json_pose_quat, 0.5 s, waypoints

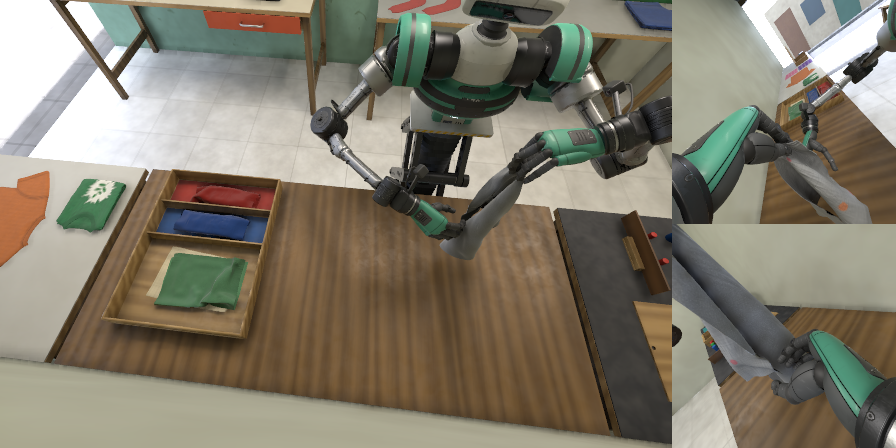R 433 -27 236, -41 78 -47, 89 47 -1, 28, tips 15 25 124, 21 68 125, 4 68 125, -13 69 121, -27 71 109. L 428 27 456, 0 -36 -93, -15 92 -35, 0, tips 13 -43 125, 21 -53 126, 9 -53 128, -12 -47 122, -27 -49 110. Base. Camera 886 -318 962, -48 -5 -88, -11 99 1
{"right": {"position": [0.433, -0.027, 0.236], "rotation": [0.443, -0.444, -0.732, -0.264], "gripper": 0.028, "thumb": [0.015, 0.025, 0.124], "index": [0.021, 0.068, 0.125], "middle": [0.004, 0.068, 0.125], "ring": [-0.013, 0.069, 0.121], "little": [-0.027, 0.071, 0.109]}, "left": {"position": [0.428, 0.027, 0.456], "rotation": [0.013, 0.074, -0.981, 0.180], "gripper": 0.000, "thumb": [0.013, -0.043, 0.125], "index": [0.021, -0.053, 0.126], "middle": [0.009, -0.053, 0.128], "ring": [-0.012, -0.047, 0.122], "little": [-0.027, -0.049, 0.110]}, "base": [0.000, 0.000, 0.000]}

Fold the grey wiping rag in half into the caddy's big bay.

{"right": {"position": [0.426, -0.011, 0.226], "middle": [0.004, 0.069, 0.125], "little": [-0.028, 0.070, 0.109]}, "left": {"thumb": [0.019, -0.080, 0.107], "index": [0.019, -0.032, 0.116], "middle": [0.005, -0.038, 0.120]}}
